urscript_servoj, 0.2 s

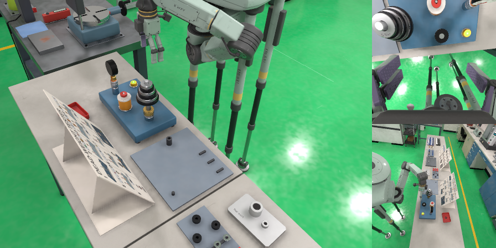R joints -69 120 45 118 40 107 130, 493 -36 266, 1 0 -100, -33 -94 0, 110. Torso joints 617. Base. Camera 1191 740 908, -55 -46 -70, -66 75 2
servoj([-1.2101, 2.0947, 0.7870, 2.0681, 0.7032, 1.8710, 2.2607])
rq_move(21)
set_torso([0.617])
set_base([0.000, 0.000, 0.0000])

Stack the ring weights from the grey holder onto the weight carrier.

halt
